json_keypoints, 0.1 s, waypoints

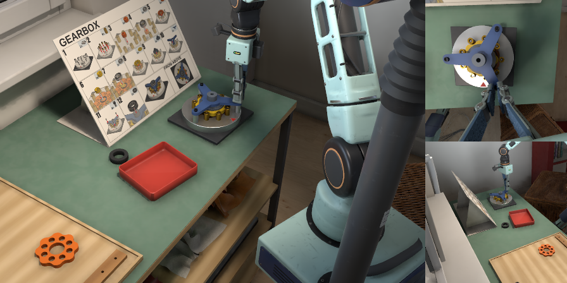R 530 -163 90, -1 0 -100, 52 -85 0, 8. Base. Camera -346 660 903, 59 -50 -63, -62 -78 4
{"arm": {"points": [530.7, -163.2, 210.3, 522.8, -151.3, 90.4, 537.3, -175.0, 90.3]}, "base": [0.0, 0.0, 0.000]}

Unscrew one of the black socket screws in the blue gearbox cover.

{"arm": {"points": [531.0, -162.8, 209.0, 520.8, -162.0, 89.1, 540.8, -163.6, 89.0]}, "base": [-0.5, 0.3, 0.000]}
